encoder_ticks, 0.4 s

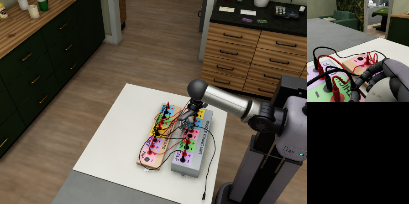R joints -5 104 52 103 -87 99 69, 28 -463 117, 64 39 -66, 53 -85 0, 2, tips 13 28 91, 15 47 93, 6 38 52, -9 37 47. Torso joints 821. Base. Camera 916 -309 1185, -67 -26 -69, -37 93 1
1991,3231,2641,3224,1055,3179,2828,2,13,28,91,15,47,93,6,38,52,-9,37,47,821,0,0,2048

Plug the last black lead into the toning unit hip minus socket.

1997,3219,2643,3218,1061,3172,2822,0,16,43,83,19,33,84,6,38,52,-8,37,46,821,0,0,2048
